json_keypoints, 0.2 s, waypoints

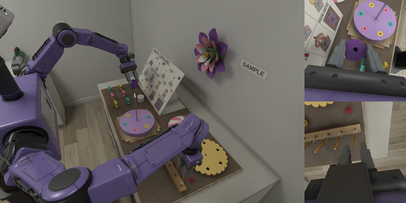R 536 -435 169, 0 0 -100, -5 -100 0, 24. L 588 178 183, 7 -69 -72, -100 -9 0, 41. Camera 280 -686 755, 35 70 -63, 89 -45 -1
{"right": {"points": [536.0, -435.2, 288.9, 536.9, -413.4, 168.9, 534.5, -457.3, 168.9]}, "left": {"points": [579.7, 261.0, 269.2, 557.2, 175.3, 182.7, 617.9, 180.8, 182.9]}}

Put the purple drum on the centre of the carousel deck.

{"right": {"points": [535.9, -435.4, 288.8, 536.9, -413.5, 168.7, 534.5, -457.4, 168.8]}, "left": {"points": [560.7, 205.3, 307.8, 535.7, 121.5, 221.7, 586.9, 122.0, 221.5]}}
